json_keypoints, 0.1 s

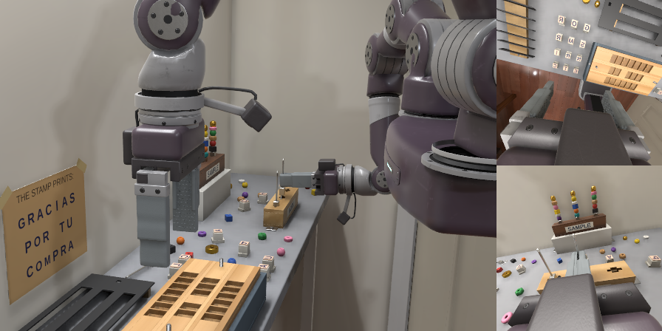R 346 -447 85, 99 -7 -9, -7 -100 -1, 2. L 386 281 206, 0 0 -100, 0 -100 0, 94. Base. Camera 204 843 424, 17 -96 -23, -98 -18 2
{"right": {"points": [226.5, -438.4, 95.0, 346.6, -435.7, 84.8, 345.0, -457.7, 84.6]}, "left": {"points": [385.8, 281.0, 326.3, 385.5, 224.1, 206.2, 385.5, 338.1, 206.3]}, "base": [0.0, 0.0, 0.000]}

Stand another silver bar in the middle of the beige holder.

{"right": {"points": [226.2, -438.1, 89.4, 346.2, -436.4, 79.2, 344.8, -456.6, 79.0]}, "base": [0.0, -0.1, 0.000]}
